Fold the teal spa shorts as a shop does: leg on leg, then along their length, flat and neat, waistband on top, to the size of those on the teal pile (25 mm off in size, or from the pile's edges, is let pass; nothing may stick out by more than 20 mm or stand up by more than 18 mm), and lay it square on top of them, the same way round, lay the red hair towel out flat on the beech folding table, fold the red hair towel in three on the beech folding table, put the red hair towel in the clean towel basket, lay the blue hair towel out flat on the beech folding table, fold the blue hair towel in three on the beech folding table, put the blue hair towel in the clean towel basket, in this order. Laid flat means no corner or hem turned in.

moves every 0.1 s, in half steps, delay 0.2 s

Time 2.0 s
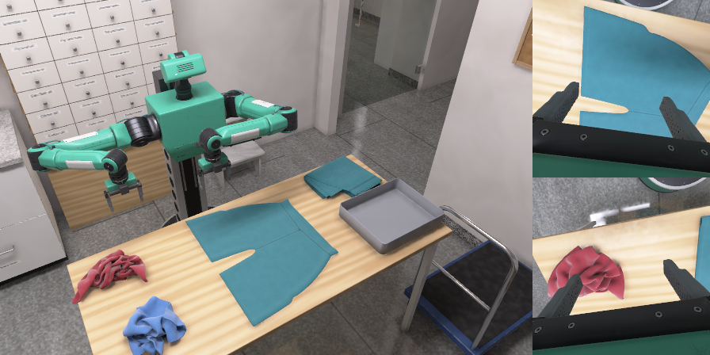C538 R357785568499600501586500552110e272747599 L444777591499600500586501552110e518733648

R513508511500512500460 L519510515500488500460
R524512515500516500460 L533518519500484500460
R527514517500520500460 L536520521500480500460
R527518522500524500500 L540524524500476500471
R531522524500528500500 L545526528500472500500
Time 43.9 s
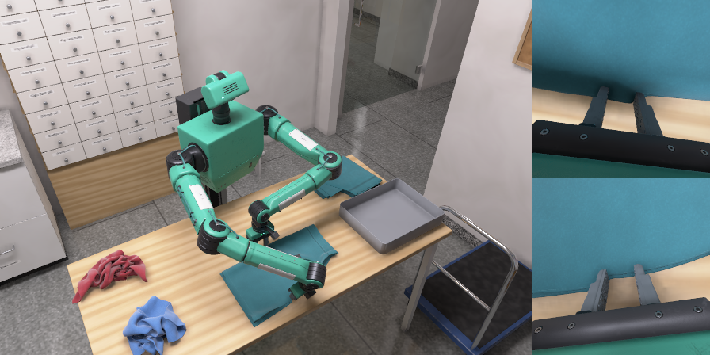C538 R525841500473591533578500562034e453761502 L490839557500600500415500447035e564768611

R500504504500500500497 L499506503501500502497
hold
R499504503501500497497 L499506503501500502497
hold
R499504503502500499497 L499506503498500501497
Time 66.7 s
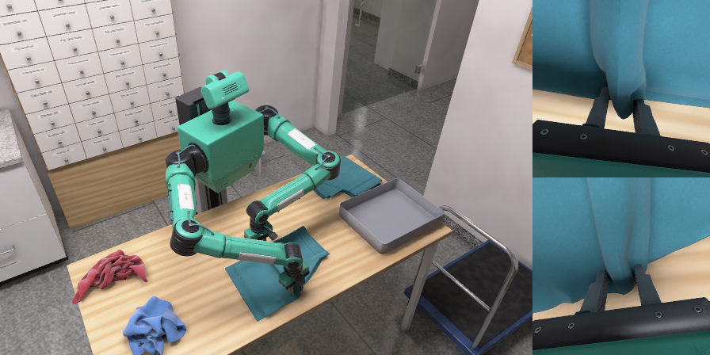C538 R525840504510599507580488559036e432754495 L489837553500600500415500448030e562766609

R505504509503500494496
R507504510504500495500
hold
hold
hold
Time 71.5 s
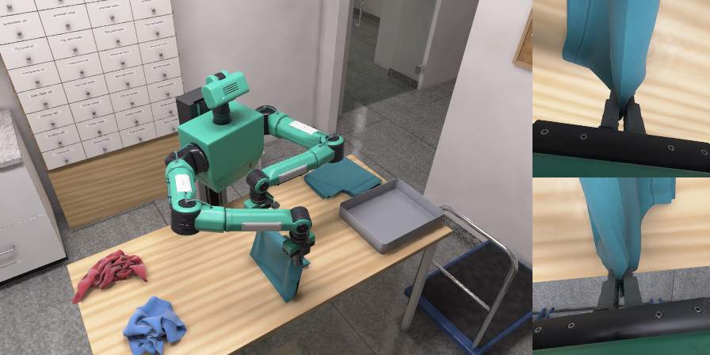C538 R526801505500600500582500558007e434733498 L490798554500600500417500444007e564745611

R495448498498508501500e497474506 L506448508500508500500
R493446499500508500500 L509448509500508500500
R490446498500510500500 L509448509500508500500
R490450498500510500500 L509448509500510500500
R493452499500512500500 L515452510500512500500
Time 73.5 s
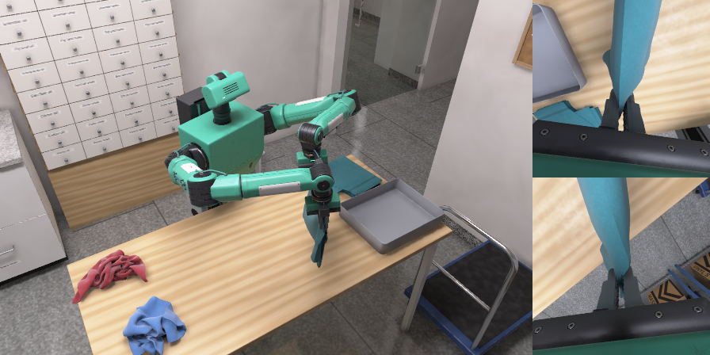C538 R548760510511599500599489503007e449715509 L545758572511599500401511499007e583716653

R493490504499522494500 L540490499499522494500
R490490503499522494500e489488501 L538490498498522492500
R491490505499522494500 L538492498498522492500
R491490505499522494500 L537492496499522494500
R491492505499522494500 L537492494499522494500
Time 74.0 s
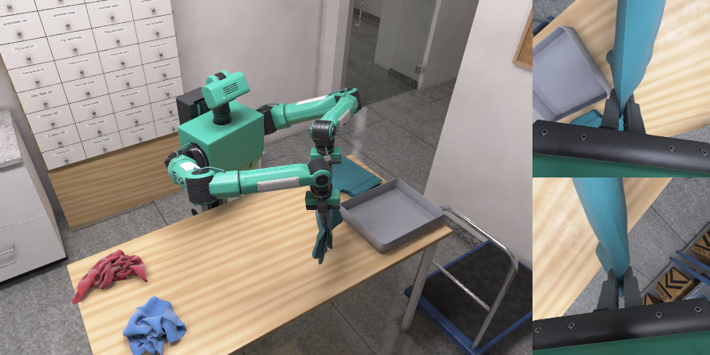C538 R549758511516599497597483483007e447712510 L558755572516599497403517519007e586717659

R491492505499524494500 L536492492498522492500
R489492508498524492500 L534492491496524493500
R489492508498522492500 L532492492497524495500
R489494508499522494500 L531494490497522495500
R488494507497522495500 L530496488496520493500
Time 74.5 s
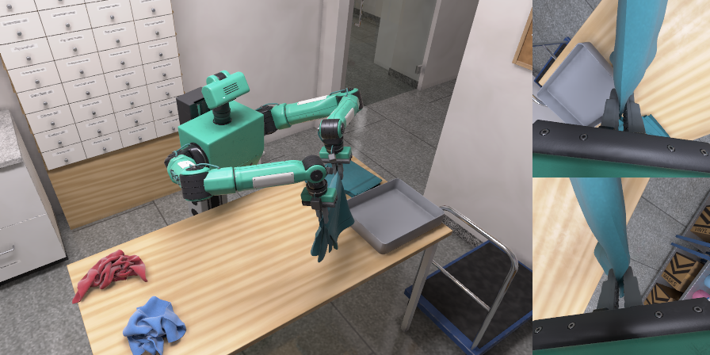C538 R547757512521597491590477464007e442709510 L569754570521597492410523538007e587719661

R488494507497520495500 L526496489496520493500
R489494508497518495500 L521494489497520495500
R489496508497518495500 L518494488497518495500
R488496507497518495500 L518496488495516496500
R488496507498516496500e494488506 L515496490495514496500
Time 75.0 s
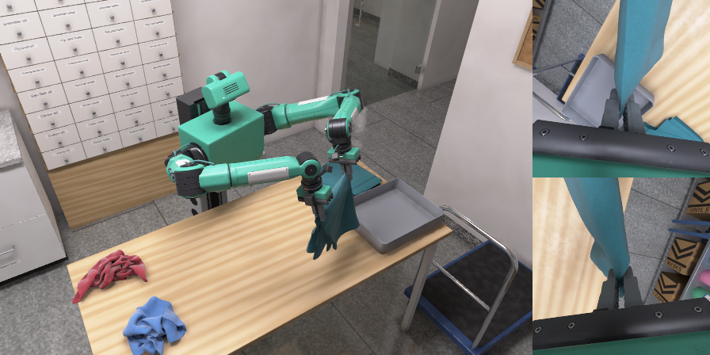C538 R545756514524596485581472448007e439706510 L576753567524596485420528554006e588721663

R489496506498514496500 L513496491498514496500
R492496506498512496500 L510496490498512496500
R491496505498510496500 L509498491496512497500
R491498505497510499500 L507498492496510497500
R493498504497508499500 L504498495499508498500
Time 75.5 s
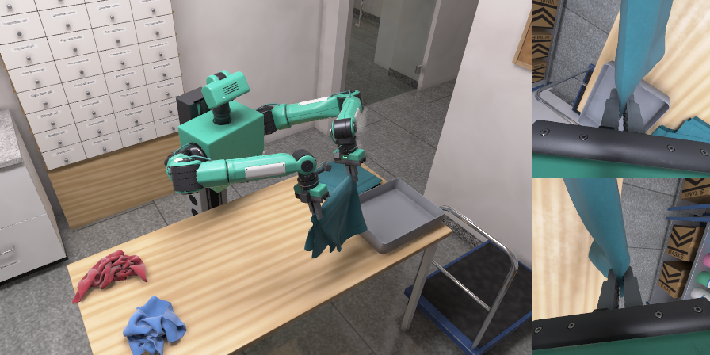C538 R542755515525595479572467438007e437703511 L581753563525595479429532563006e589722663

R496498505499504498500 L501496497499504498500
hold
hold
hold
hold
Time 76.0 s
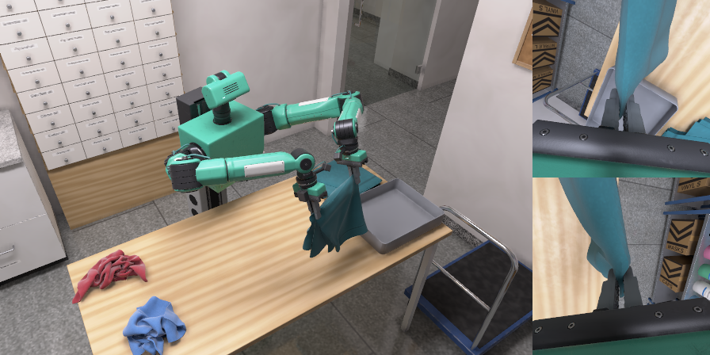C538 R541755516525594476568466435007e436702511 L582753561525594477433534566006e589723663

hold
R496496500
L496496502
R496498500
hold
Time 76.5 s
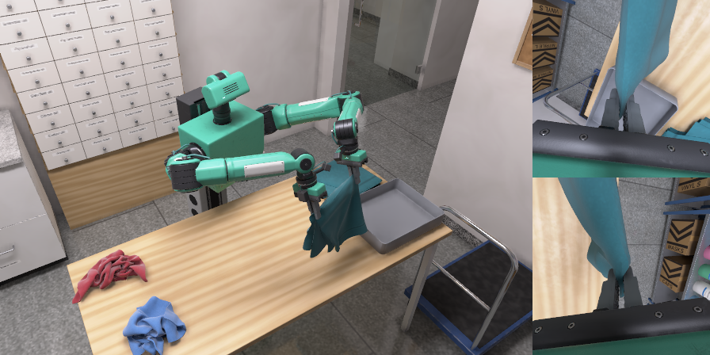C538 R541755516525594477568466435007e436702511 L582753561525594477433534566006e589723663

hold
hold
hold
hold
hold
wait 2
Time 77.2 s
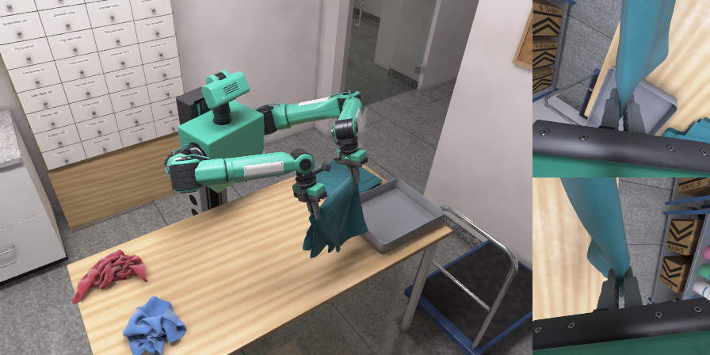C538 R541755516525594477568466435007e435702511 L582752561525594477433534566006e589723663

hold
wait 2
B499502500
B497507499
B493513498
B489519497
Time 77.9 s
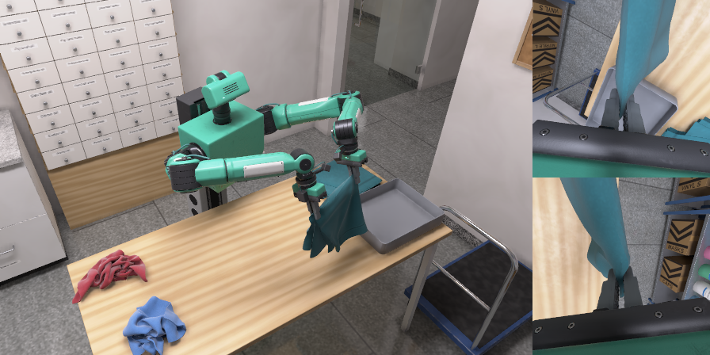C538 R541756516525594477568466435007e436702512 L582752561525594477433534566006e589723663

L498496510 B486525496
B484532495
R500496504 B481537494
B478542494
B475547493
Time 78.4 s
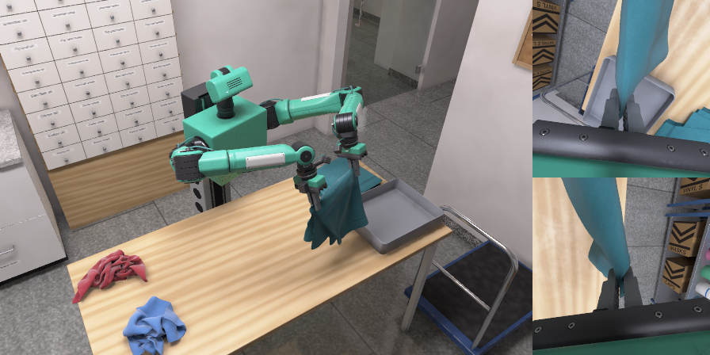C538 R543755529525594476567466434007e437702524 L584752574525594476434534567006e592723674

B473551492
B471555491
B469558491
B468561491
B467563491
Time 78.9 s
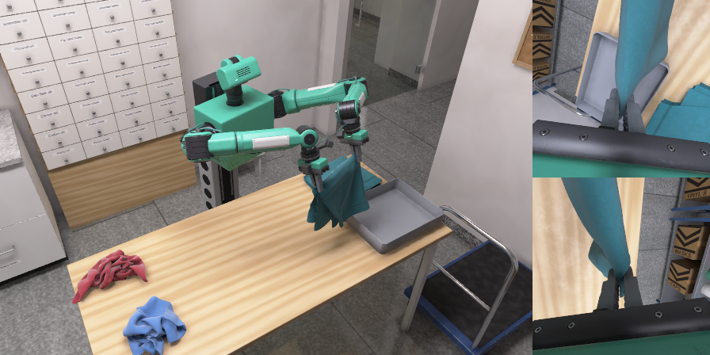C538 R547755555524594476565466433007e441702552 L590752599524594476436534569006e601723697

B466565490
B465566490
B466566490
B466565490
B466564490
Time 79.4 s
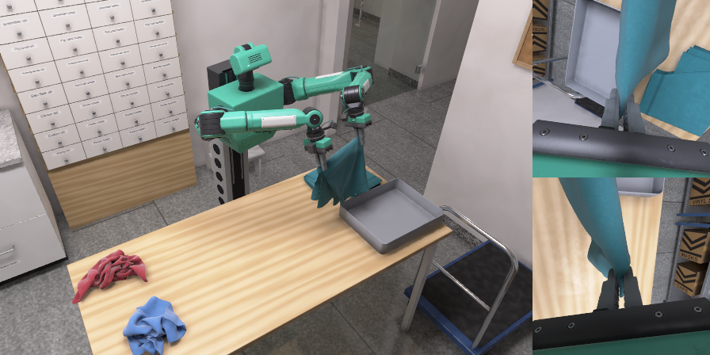C538 R555755588523594475563466430007e448702588 L599752631523594475438534571006e613723728

B467563490
B468561491
B469558491
B471554492
B474551492
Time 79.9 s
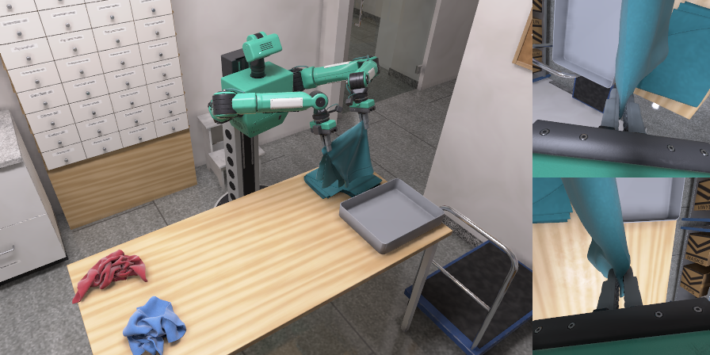C538 R563755620522594474560466428007e457702625 L609752661522594474441534573006e626723758

B476546493
B478541493
B481536495
B484531495
B487525496
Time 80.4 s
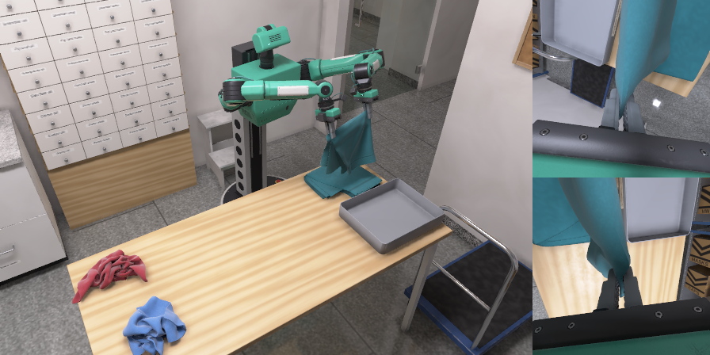C538 R570755644521594473558466426007e464702652 L617753684521594473443534575006e637723781

B490519497
B493513498
hold
hold
hold
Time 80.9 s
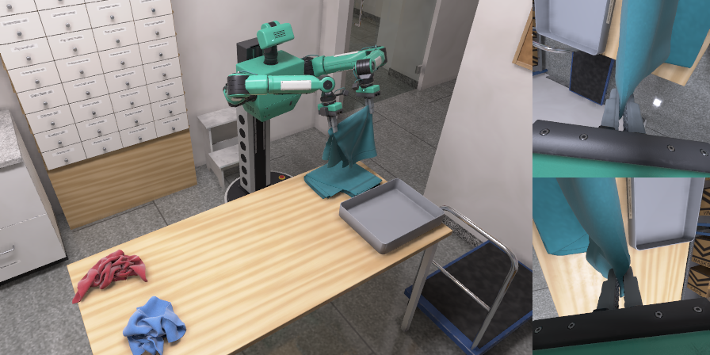C538 R573755655521594473558466426007e468702666 L621753694521594473444534575006e642723792

hold
hold
hold
hold
hold
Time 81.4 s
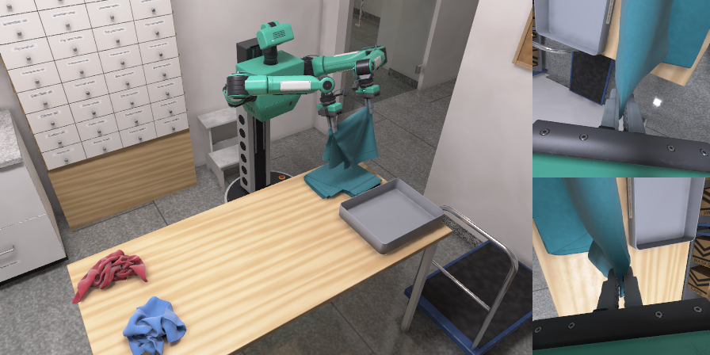C538 R573755654521594473558466426007e468702666 L620752693521594473444534575006e643723792

hold
hold
hold
hold
hold
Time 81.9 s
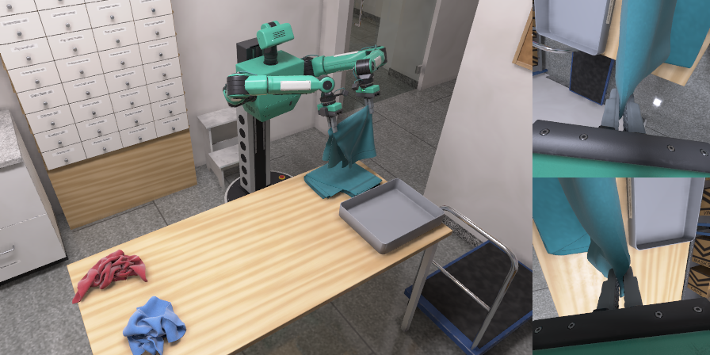C538 R573755654521594473558466426007e468702666 L620752693521594473444534575006e643723792

hold
hold
hold
hold
hold
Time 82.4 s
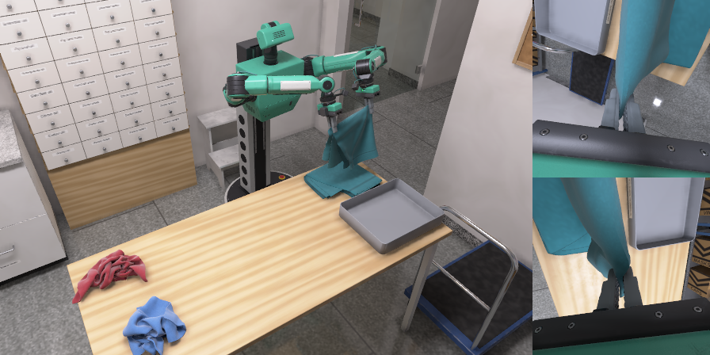C538 R573755654521594473558466426007e468702666 L620752693521594473444534575006e643723792

hold
hold
hold
hold
hold
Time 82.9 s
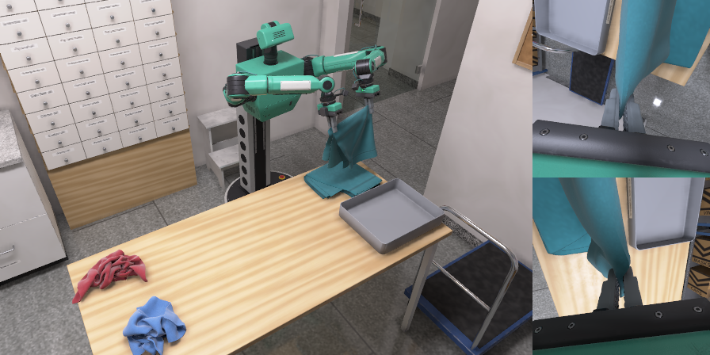C538 R573755654521594473558466426007e468702666 L620752693521594473444534575006e643723792

hold
hold
hold
hold
hold
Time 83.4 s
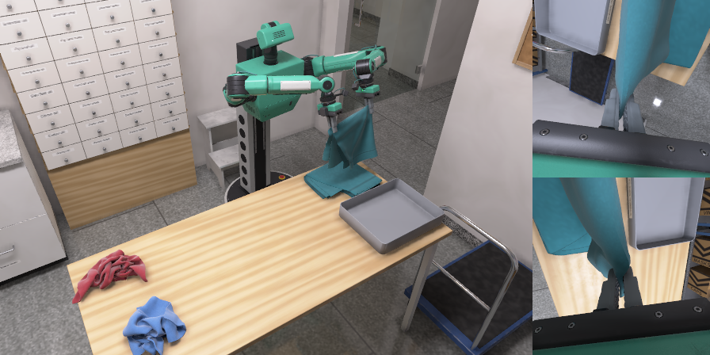C538 R573755654521594473558466426007e468702666 L620752693521594473444534575006e643723792

hold
hold
hold
hold
hold
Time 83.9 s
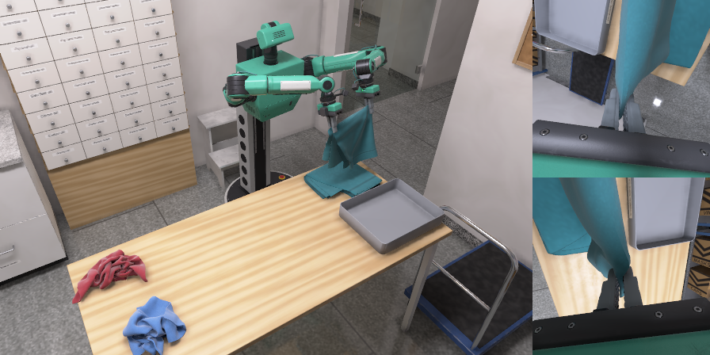C538 R573755654521594473558466426007e468702666 L620752693521594473444534575006e643723792

hold
hold
hold
hold
hold
R498498501
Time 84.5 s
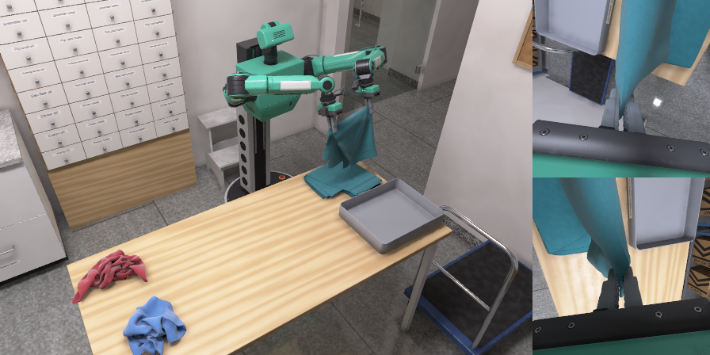C538 R573755654521594473558466426007e468702666 L620752693521594473444534575006e643723792

R503498494500498500500 L503498496500498500500
R508498485 L505498488
R511498478 L510500481
R512500476 L512500476
R514502472 L514502472
R514504472499502498500 L517502468500502500500
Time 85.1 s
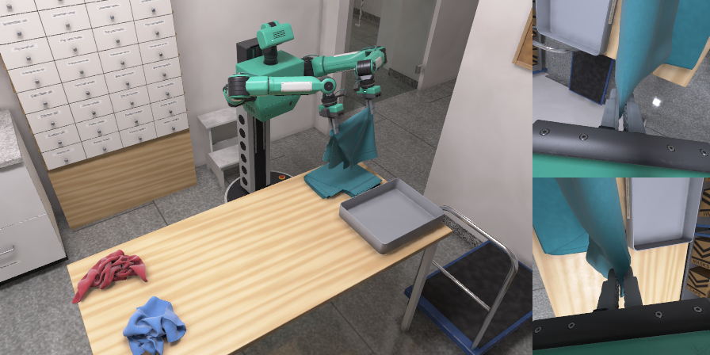C538 R574755651521594473558466426007e469703665 L622753691521594473443534575006e642723791

R515506469 L521506466
R516508466500502500500 L520510465499502498500
R518512465500502500500 L520514465499502498500
R519516467 L519516467
R516518471499502498500 L518518470500502500500
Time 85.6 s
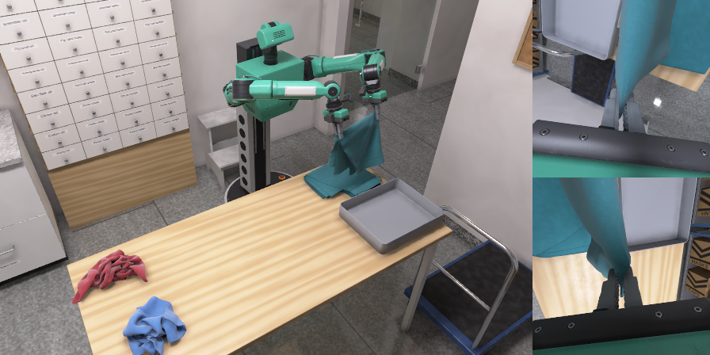C538 R579757643521594473558466426007e474707664 L627755681521594474444534576006e639725784

R515518476 L515520474
R511522483 L514520479
R510524485 L512522484497502499500
R510530488499502498500 L510530488496502497500
R510538488496502497500e516516496 L509540491496500497500
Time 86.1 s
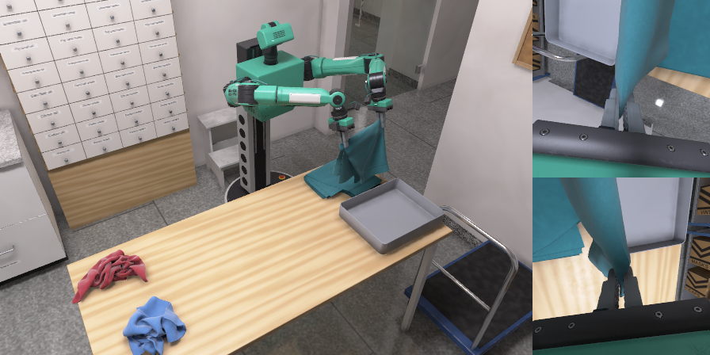C538 R584763635521594473557466425007e479711663 L632760673521594474445533576006e637728778

R506542490 L505544493496500497500
R503544496496500497500 L503544496496500497500
R498544501495500496500 L499544503495500496500
R496542505495500496500 L495542507495500496500
R490540512495500496500 L489542513494500497500
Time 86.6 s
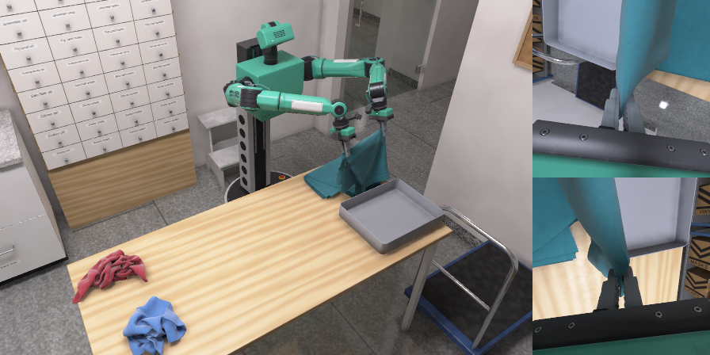C538 R586774632522593471556464426007e481715662 L634771670522593471446536576006e639733778

R487542518495500496500 L488540516494500497500
R485540519495500496500 L485540519495502496500
R484538520495502496500 L483540523495502496500
R482536521494502494500 L481536524494500497500
R481532524494500494500e489504497 L482532526493500495500
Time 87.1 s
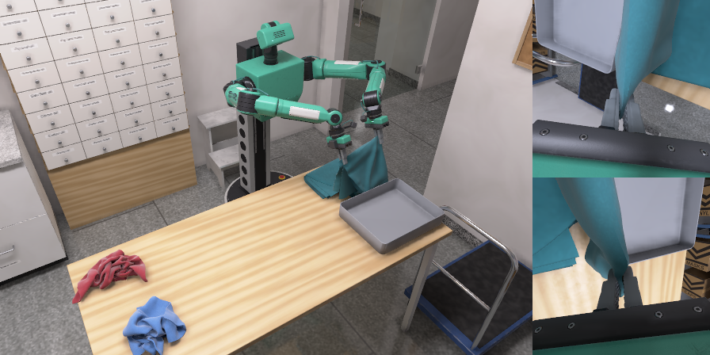C538 R584786634526591467555458428007e478718659 L632783673526591467447542574006e642739782

R481528524493500495500 L481530524493500495500
R481524524493500495500 L481526524494500494500e508508514
R481522524495500496500 L481520524495500496500e506506511
R482518521495500496500 L481516524494500497500e506508511
R484514520495500496500 L485516522494500497500
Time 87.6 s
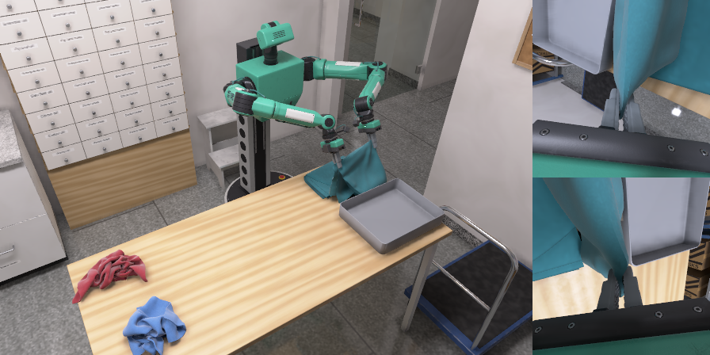C538 R579795640530587461552451430007e474719659 L627792679530587462449549571006e645743787

R485512519495500496500 L486512521495500496500
R486510517496500497500 L486508517496500497500
R489506513496500497500 L489506513496500497500
R493502508
L498500505
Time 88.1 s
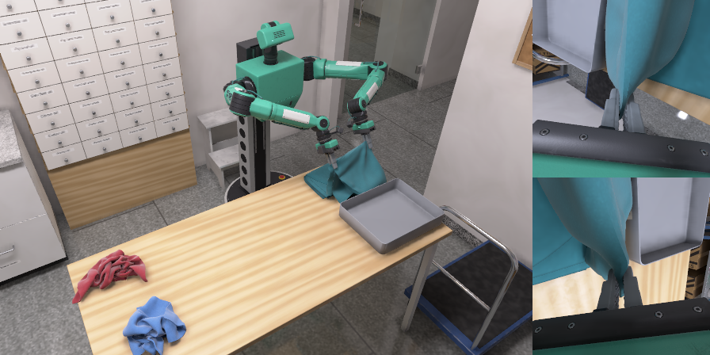C538 R576799645533585458551447432007e471719658 L623796684532585458451553569006e647744791

hold
hold
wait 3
R495500507499502498500 L494500506499500498500
R490504512496502497500 L492504511496500497500
R487508514495500496500 L488508516495500496500
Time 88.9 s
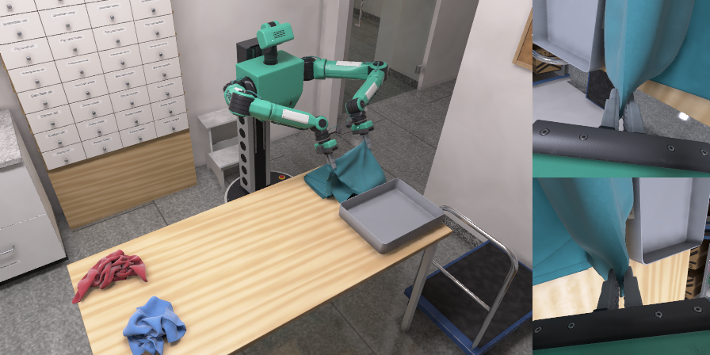C538 R575800646533584457551446433007e470719658 L623797685533584457451554568006e647744792

R486510517495500496500 L485510519495500496500
R484514520495500496500 L482514521495500496500
R481518524493500495500 L483516523493500495500
R479520525493500495500e499508498 L480520527493500495500
R478520527492500493500e499508498 L478522527492500493500
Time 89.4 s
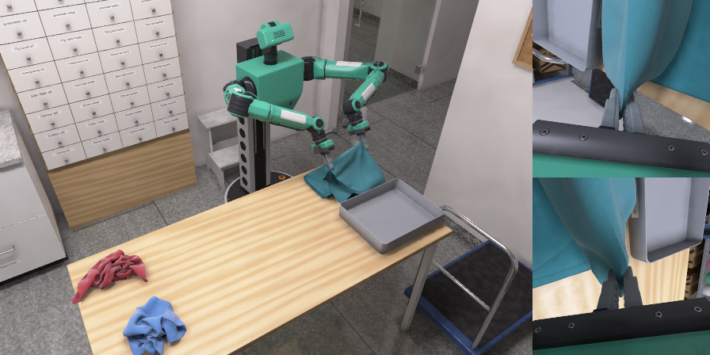C538 R572802649536581454549442435007e469720657 L620800688536582454453558566006e648746793

R478520527492500493500 L477524528492500493500
R478524527492500493500 L477522528490500494500
R477526526492502493500 L478524527490500494500
R478526527492500493500 L480526527491500491500e501518502
R480524527489500492500 L480526527491500491500
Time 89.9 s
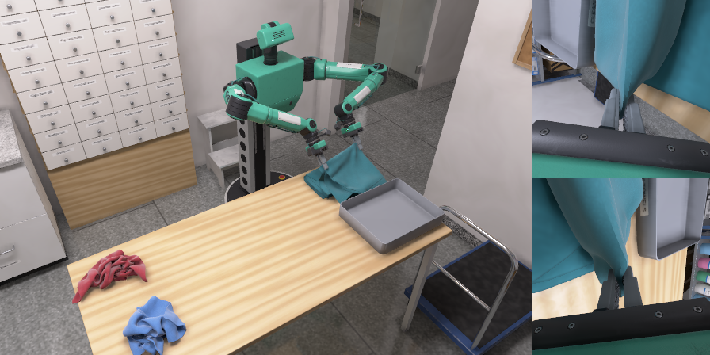C538 R567809656540576448545435440007e468723656 L614806695540576448456565562006e649751796

R479526525489500492500 L477524526489500492500
R479528525489500492500e514528492 L480526527489500492500
R481528524489500492500e517530493 L480530527491500491500
R481528524490500490500e511534492 L480530527491500491500
R481530524491500491500 L479530525489500492500
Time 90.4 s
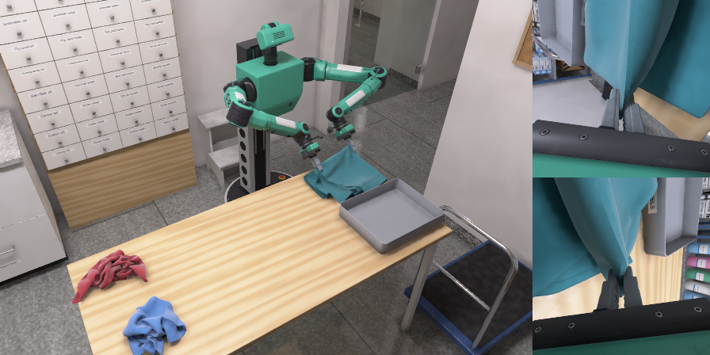C538 R562816662545568442541427446007e469730654 L609814702545568442461573555006e650756797

R481530524489500492500 L481530524489500492500
R483528523490500494500 L481530524491500491500e495528491
R484528520492500493500 L482528521492500493500e492476468
R485526519494500494500e523524501 L480526518493502495500e474406430
R489524522495500496500e561478517 L483520514494502497500e461382410
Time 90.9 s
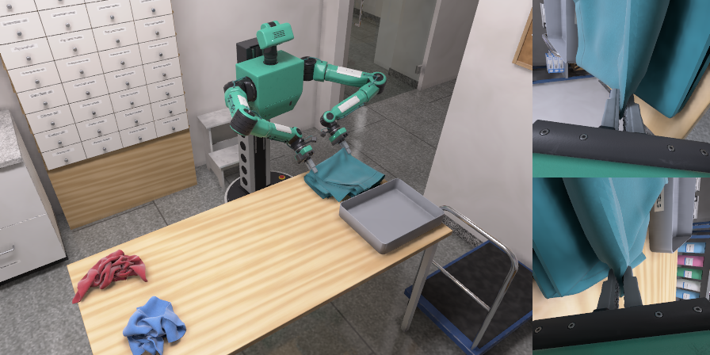C538 R557824668549559436535419453007e472739652 L604822708550559436466581548006e649764796

R488520516495500496500e597432537 L490516515495500496500e448394412
R490516510495500498500e593430543 L497514515496498497500e452424428
R492508506496502500500e572450536 L498510513e458450448
R493504504e539476522 Le478476471
Re514492509
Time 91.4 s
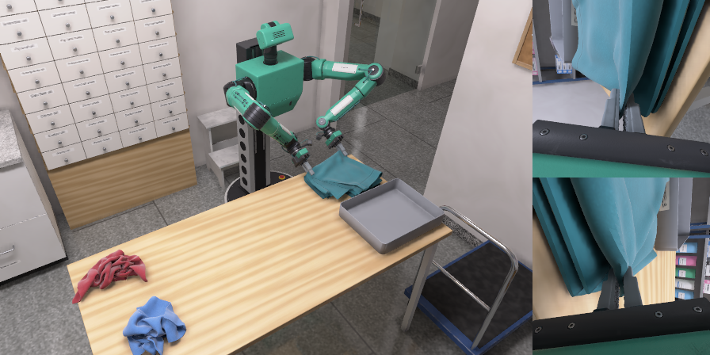C538 R554830672552553434532415457007e489732658 L601829712551553433470585544006e639740776

hold
R498500501500500500500 L496498502499500498500
hold
hold
R496500505500502500500e495508496 L498500501500502500500e493486490
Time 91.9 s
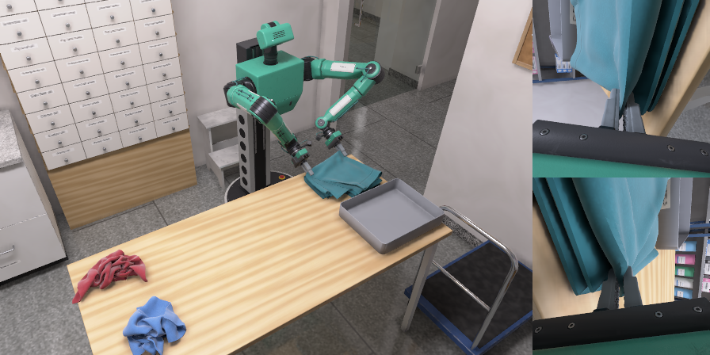C538 R554831673552553433531415458007e494729661 L601829712552553433470585544006e636737773

R493500508500504500500e491518491 L498500501501504502500e485472485
R490502512501506502500e490524490 L498498501501506502500e471456475
R489502513503506501500e490524490 L498498501503506501500e462448471
R488502516503506501500e496518493 L498498501503506501500e468462479
R488502516501506502500 L496498500503504501500e487482493
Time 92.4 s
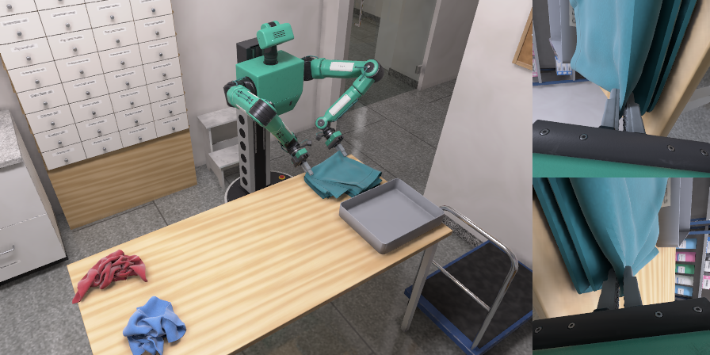C538 R553831673550553431530415457007e492732660 L601830712550553432470585544006e633732770

R490502515501506502500
R492500511 L498498501502502499500
R495500507503502501500
R496500505
hold
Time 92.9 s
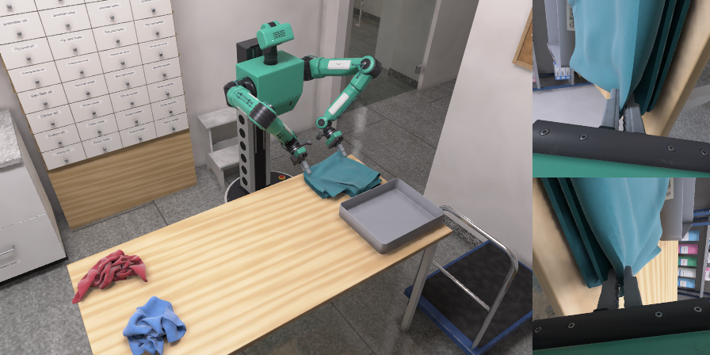C538 R551832676546554429529416454007e493735659 L601830712547555431472584547006e629726767

R497500504500500500500
hold
R497500504500500500523 L498498501500500500524
R497496504503500501500 L497494504501500502500e511506512
R495494507505500504500 L496490505e516504517
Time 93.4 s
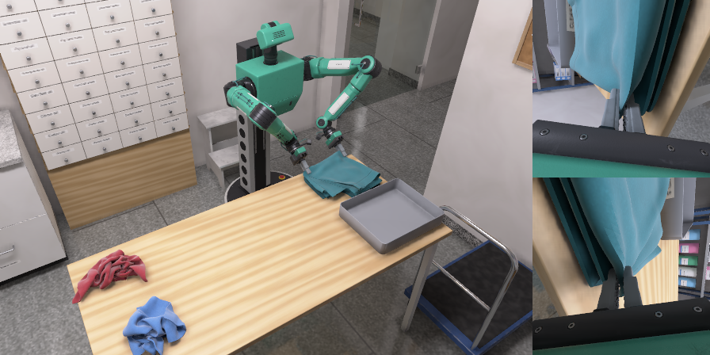C538 R551832677546554429528416454007e493735659 L601830712547555431472583548006e629726767

R492500511507500505500e486500494 L495496507505500504500e518506520
R493498508e479506491 L497494506506500503500e516502521
R494498506504500503500e483506493 L496494505e512502514
R496498505 Le506500506
hold
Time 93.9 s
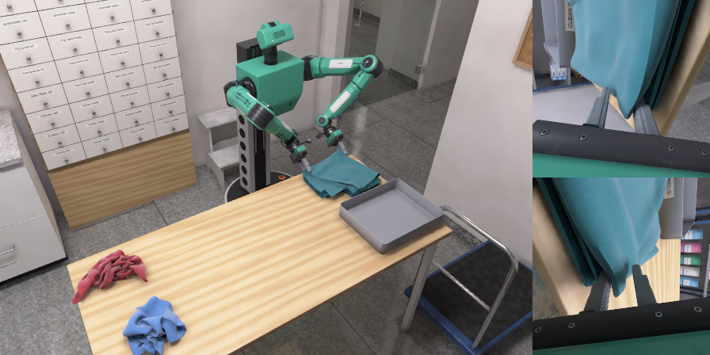C538 R550830677545556431529417452029e491735658 L600828713546558433470582550030e632727771

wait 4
L500498500
hold
hold
hold
R490500515504500503500 L489498513504500503500e514512513
R478498527510500506500 L478498527508500507500e522522524
